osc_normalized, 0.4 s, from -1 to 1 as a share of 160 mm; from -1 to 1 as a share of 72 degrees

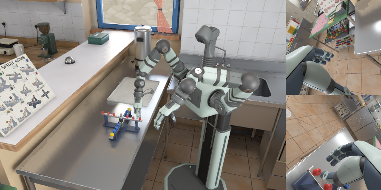R 440 -133 140, 0 0 -100, 56 83 0, 21, tips 12 22 104, 20 56 105, 5 56 105, -8 34 55. L 493 269 354, 0 0 -100, -100 0 0, 81, tips 13 10 103, 18 -89 104, 3 -89 105, -11 -90 102. Base. Camera 975 1039 1005, -38 -79 -49, -90 43 0

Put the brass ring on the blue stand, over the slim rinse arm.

[0.001, -0.003, 0.003, 0.001, 0.000, 0.006, 0.48, 0.000, 0.000, 0.000, 0.000, 0.000, 0.000, 0.000, 0.000, 0.000, 0.000, 0.000, 0.000, 0.003, -0.005, 0.000, 0.000, 0.000, 0.000, -1.00, 0.000, 0.000, 0.000, 0.000, 0.000, 0.000, 0.000, 0.000, 0.000, 0.000, 0.000, 0.000, 0.000, 0.000, 0.000]
